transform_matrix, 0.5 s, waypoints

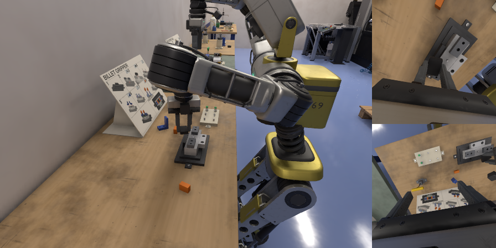R 342 -215 338, 0 0 -100, 0 100 0, 110. L 342 65 103, 1 0 -100, -94 -33 0, 29. Base. Camera 191 758 507, 18 -86 -48, -98 -20 0
right matrix: -1.000 0.002 0.000 0.342 0.002 1.000 0.000 -0.215 0.000 0.000 -1.000 0.338; gripper: 0.110
left matrix: 0.329 -0.944 0.005 0.342 -0.944 -0.329 -0.002 0.065 0.004 -0.004 -1.000 0.103; gripper: 0.029
base: 0.000 0.000 0.000

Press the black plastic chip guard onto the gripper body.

right matrix: -1.000 0.002 0.001 0.342 0.002 1.000 0.000 -0.215 -0.001 0.000 -1.000 0.338
left matrix: 0.012 -1.000 0.003 0.307 -1.000 -0.012 -0.004 0.046 0.004 -0.003 -1.000 0.086; gripper: 0.000
